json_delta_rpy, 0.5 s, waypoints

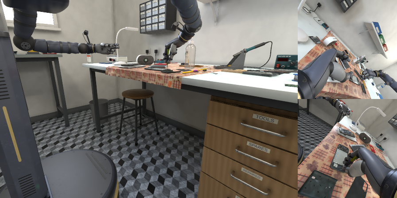R 595 -139 815, -8 17 -98, 11 98 16, 2, tips 19 38 124, 24 58 126, 5 51 123, -10 42 57, -22 41 52. L 470 230 905, 29 -96 0, -96 -29 0, 35, tips 15 -22 124, 24 -72 125, 6 -72 125, -10 -40 66, -22 -39 59. Base. Camera -69 -724 856, 63 72 -29, 75 -66 0

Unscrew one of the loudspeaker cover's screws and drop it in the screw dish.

{"right": {"position": {"x": -2.0, "y": -0.7, "z": -11.4}, "rotation": {"roll": -0.7, "pitch": -0.2, "yaw": -9.2}, "grip": 0.17, "thumb": {"thumb_x": -3.9, "thumb_y": -7.2, "thumb_z": 1.0}, "index": {"index_x": -1.0, "index_y": 4.5, "index_z": -1.1}, "middle": {"middle_x": 0.9, "middle_y": 11.5, "middle_z": 2.2}, "ring": {"ring_x": 0.0, "ring_y": -1.3, "ring_z": 5.5}, "little": {"little_x": 0.4, "little_y": -2.1, "little_z": 4.9}}, "left": {"position": {"x": 1.4, "y": -0.1, "z": -0.8}, "rotation": {"roll": 0.0, "pitch": 0.1, "yaw": 0.0}, "thumb": {"thumb_x": 0.1, "thumb_y": 0.0, "thumb_z": 0.3}, "index": {"index_x": 0.0, "index_y": 0.5, "index_z": 0.0}, "middle": {"middle_x": 0.0, "middle_y": -0.1, "middle_z": 0.0}, "ring": {"ring_x": 0.0, "ring_y": 0.1, "ring_z": 0.0}, "little": {"little_x": 0.2, "little_y": -0.5, "little_z": -0.5}}, "base": {"forward": 0.1, "left": 0.0, "turn_left": 0.0}}
